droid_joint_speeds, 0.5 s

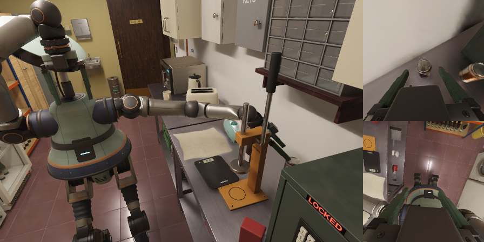R joints 159 -7 -107 55 -20 111 -115, 280 53 452, 0 0 -100, 0 -100 0, 80. L joints 46 75 -25 60 -135 66 -143, 463 773 141, 39 58 -71, 84 -55 2, 80. Torso joints 246. Camera 946 169 668, -83 29 -48, 35 93 -6

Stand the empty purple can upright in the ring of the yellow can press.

[0.00, 0.00, 0.00, 0.00, 0.00, 0.00, 0.00, 0.00, 0.07, -0.14, -0.05, -0.24, -0.07, -0.14, -0.09, 0.04, 0.000]
